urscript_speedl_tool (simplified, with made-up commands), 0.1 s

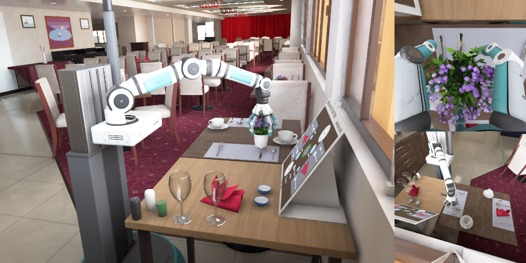R 329 517 1626, 0 100 0, -34 0 94, 134, tips 0 -79 146, 68 -19 147, 41 60 146, -42 60 146, -54 -15 146. Base. Camera 659, -1 30 95, 100 4 0

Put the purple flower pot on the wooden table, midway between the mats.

speedl(in_tool([0.000, -0.007, 0.000, 0.00, 0.00, 0.00]), a=5)
rq_move(63)
set_thumb([0.000, 0.000, 0.000])
set_index([0.000, 0.000, 0.000])
set_middle([0.000, 0.000, 0.000])
set_ring([0.000, 0.000, 0.000])
set_little([0.000, 0.000, 0.000])
set_base([-0.013, 0.024, 0.00])
